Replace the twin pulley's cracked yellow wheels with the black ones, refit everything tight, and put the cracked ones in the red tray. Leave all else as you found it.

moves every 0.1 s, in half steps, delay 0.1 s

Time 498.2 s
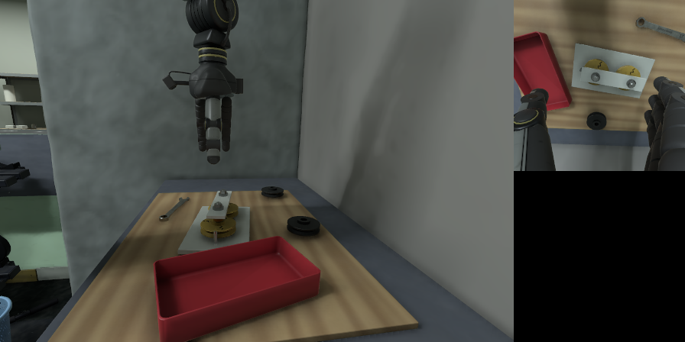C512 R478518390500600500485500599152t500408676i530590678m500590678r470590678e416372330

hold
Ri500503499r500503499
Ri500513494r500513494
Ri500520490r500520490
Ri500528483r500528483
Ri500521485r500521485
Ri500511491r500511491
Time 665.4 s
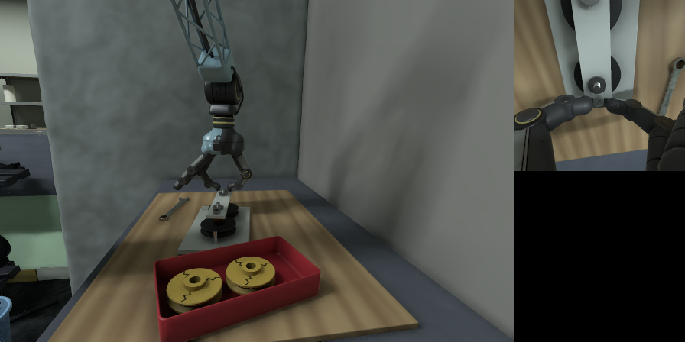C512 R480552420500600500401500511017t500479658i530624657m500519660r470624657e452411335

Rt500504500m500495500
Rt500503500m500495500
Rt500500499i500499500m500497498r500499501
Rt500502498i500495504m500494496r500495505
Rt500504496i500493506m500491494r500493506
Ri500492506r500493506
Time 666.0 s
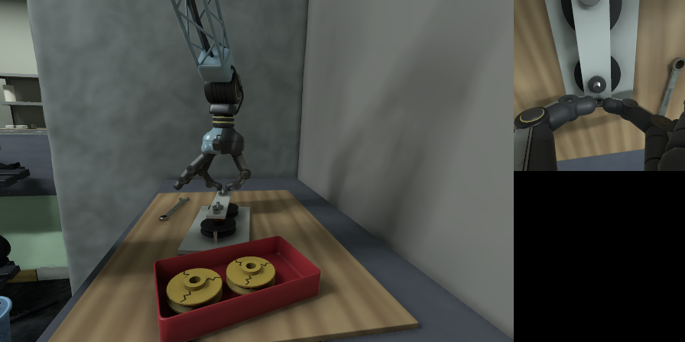C512 R480552420500600500401500511008t500483658i530622659m500514660r470622659e452411335

Rt500506496i500492506m500490495r500492506
Ri500492506r500492506
Ri500492505r500492506
Rt500506497i500492505r500492505
Ri500492505r500492505
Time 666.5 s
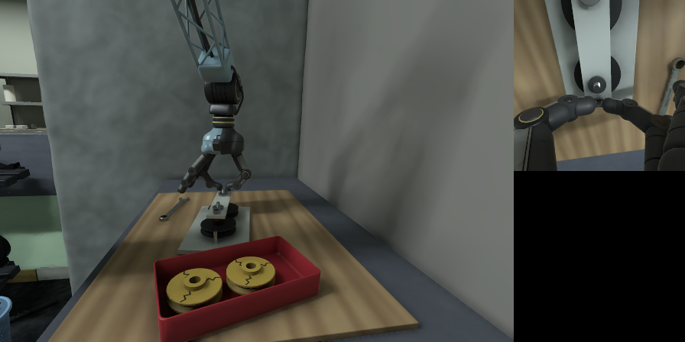C512 R480552420500600500401500511008t500483658i530609669m500514660r470611668e452411335

R500494500i500492505
R499486498i500492504r500494503
R497470495502496499500i500493504
R495460489502490499500i500494503r500496502
R494470478500486500500r500496502
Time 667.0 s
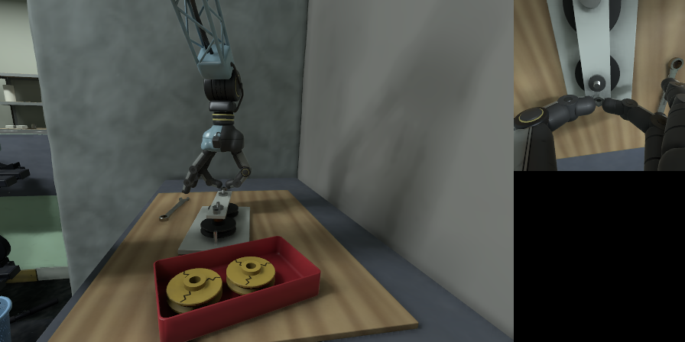C512 R480548420500600500400500510008t500482658i530598675m500514660r470601674e450407332

R493490475500484500500
R495504480499478503500
R498504490501468502500r500497501
R501500497500444500500
R500500500500420500500
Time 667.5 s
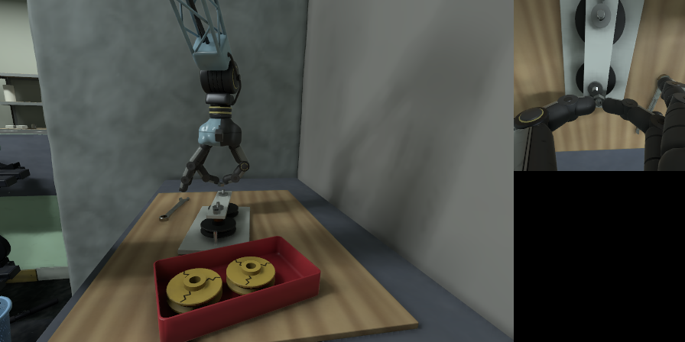C512 R478546416500600500401500488008t500482658i530595676m500514660r470596676e451408327

R502498499500420500500e521532473
R502500499500440500500
R502498499500464500500
R498500501
hold
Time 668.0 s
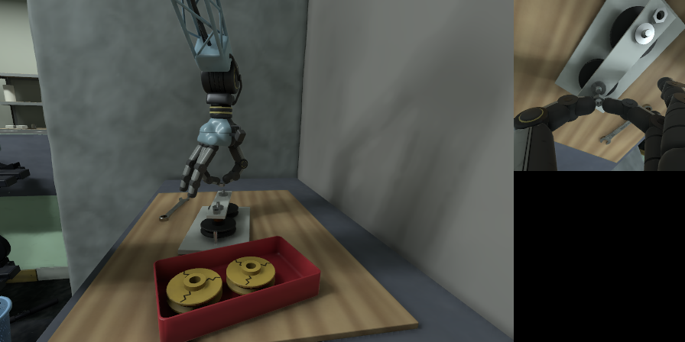C512 R479545416500600500419500441008t500482658i530595676m500514660r470595676e454413323

hold
hold
R503500497t500508496m500489494
R507502492t500509495m500487493
R508506490
R507508490m500486493
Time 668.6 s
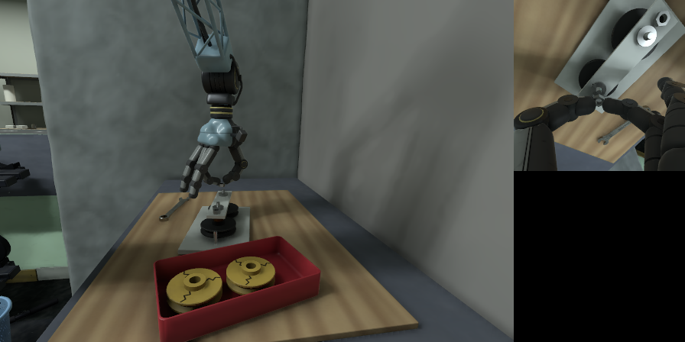C512 R479546415500600500420500440008t500483658i530595676m500514660r470595676e454413322

R504506494
R501504497
R500504500
R500506500
R502506499
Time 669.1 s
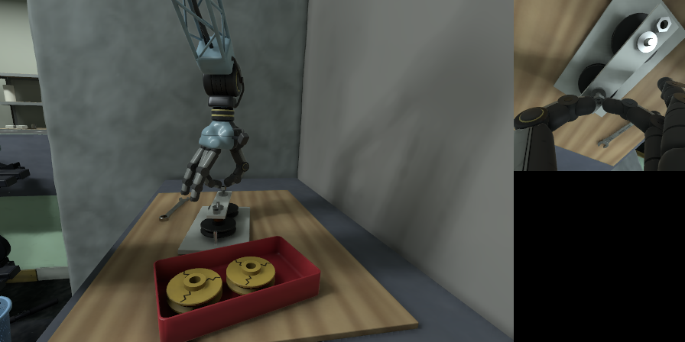C512 R480548414500600500420500440008t500483658i530595676m500514661r470595676e455414322

R500506500
R500508500
R500508500
R499506498
hold
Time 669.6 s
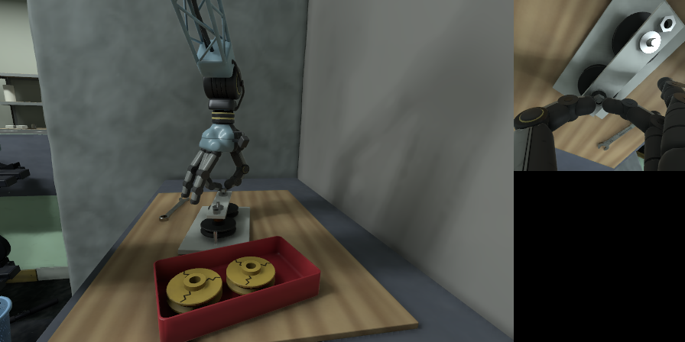C512 R480549414500600500420500440008t500483658i530595676m500514661r470595676e455415322

hold
R500502500500516500500
R498502501500538500500
R498502501500564500500e489480518
R498502501500584500500
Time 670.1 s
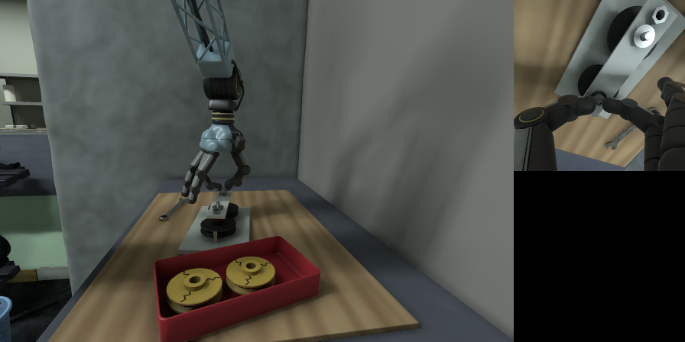C512 R480549414500600500408500460008t500483658i530595676m500514661r470595676e454412324

R498502501500596500500
R498502501500598500500e478468534
R498502501500600500500
R498502501500600500500
R498502501498600501500
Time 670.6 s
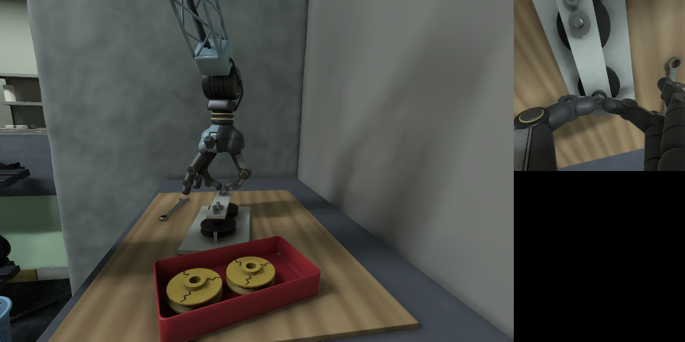C512 R480549414500600501410500543008t500483658i530595676m500514661r470595676e448404333

R498502501498600501500e476476538
R498502501500602500500
R498502501500604500500
R498502501500604500500
R500502500500604500500
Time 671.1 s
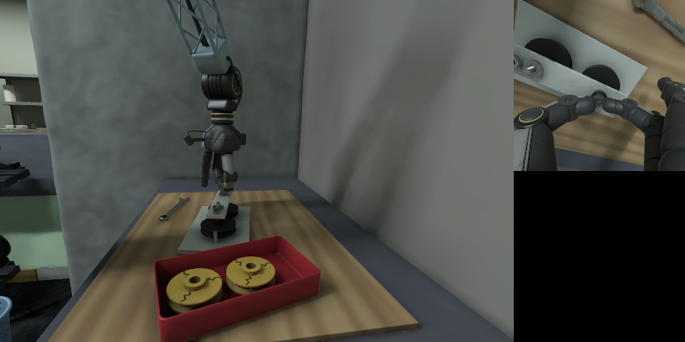C512 R480549414500600500468500595008t500483658i530595676m500514661r470595676e443399341

R498502501500606500500
R500502500500608500500
R500502500500610500500
R500502500500612500500
R500502500500612500500e472488544
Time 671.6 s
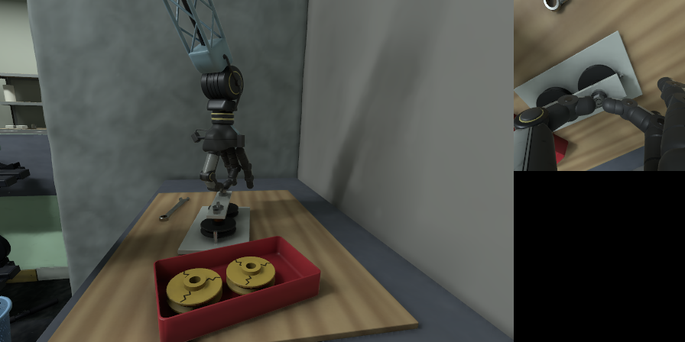C512 R480549414500600500566500575008t500483658i530595676m500514661r470595676e433392355

R500502500500612500500
R500502500500614500500
R500502500500614500500
R500502500500614500500
R500502500500614500500
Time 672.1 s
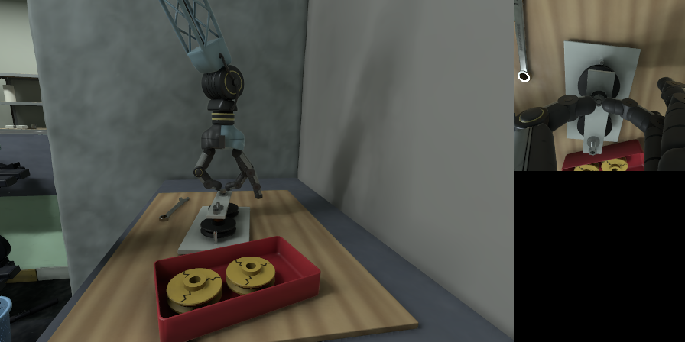C512 R481550414500600500599500486008t500483658i530595676m500514661r470595676e426390366

R500502500500606500500
R500502500500592500500
R500502500500566500500t500504498m500492496
R500502500498538501500t500501500m500499500
Rt500499500m500501500
